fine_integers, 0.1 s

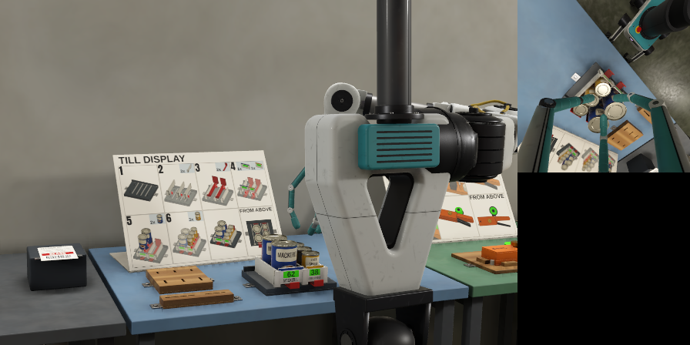R 469 -142 957, 7 21 -98, -18 97 19, 42, tips 0 -27 199, 23 14 199, -24 14 200. Base. Camera -892 672 1298, 88 -45 -14, -45 -89 2
46928,-14225,95651,-2571,30239,3076,4232,0,-2729,19931,2336,1439,19912,-2433,1376,19958,0,0,0

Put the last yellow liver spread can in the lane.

50977,-10961,99770,-2621,30929,1420,4222,0,-2692,19927,2336,1503,19903,-2423,1358,19958,-3,4,-3
